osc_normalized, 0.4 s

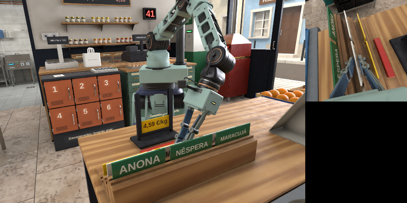R 674 86 82, 26 -43 -86, -87 -50 -2, 18. Base. Camera 1234 43 391, -96 -7 -29, -6 100 -4

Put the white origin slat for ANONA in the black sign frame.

[0.001, -0.001, 0.004, -0.003, 0.003, -0.001, 1.00, 0.000, 0.000, 0.000]
